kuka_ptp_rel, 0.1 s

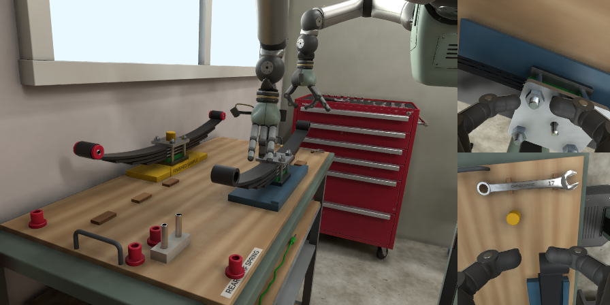R joints 117 54 -126 119 -71 7 -29, 456 -300 188, 0 -1 -100, -100 0 0, 23, tips 0 -21 128, 23 98 133, 0 20 131, -23 102 129. L joints 101 20 -122 108 -67 2 -80, 456 128 100, -3 12 -99, 26 -96 -12, 28, tips 0 25 129, 23 -102 129, 0 -21 131, -23 -102 129. Torso joints 806. Base. Camera 183 967 343, 39 -88 -26, -91 -42 5

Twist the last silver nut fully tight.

L: PTP_REL {A1 -0.81, A2 0.61, A3 1.10, A4 -0.89, A5 -0.81, A6 0.83, A7 6.58}
L: GRIP(27.2)
L: SET_thumb({thumb_x 0.0, thumb_y -1.8, thumb_z 0.8})
